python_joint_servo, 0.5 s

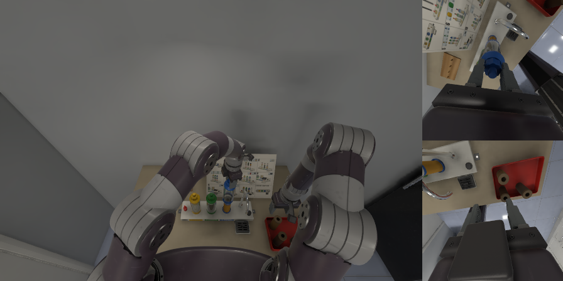R joints 23 27 29 116 -1 8 -22, 333 -303 273, 0 0 -100, 0 -100 0, 59. L joints -36 39 21 75 1 45 143, 438 -89 338, -1 0 -100, -96 -29 1, 36. Torso joints 987. Base. Camera 24 -2 1016, 71 1 -70, 1 -100 0
right.servo_j([0.393, 0.475, 0.508, 2.025, -0.020, 0.134, -0.376])
right.gripper.move(0.059)
left.servo_j([-0.631, 0.681, 0.375, 1.316, 0.009, 0.779, 2.491])
left.gripper.move(0.036)
torso.move(0.987)
base.move(0.000, 0.000, 0.000)

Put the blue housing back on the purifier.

right.servo_j([0.393, 0.474, 0.508, 2.026, -0.021, 0.134, -0.376])
left.servo_j([-0.632, 0.839, 0.422, 1.246, 0.011, 0.642, 2.491])
left.gripper.move(0.000)
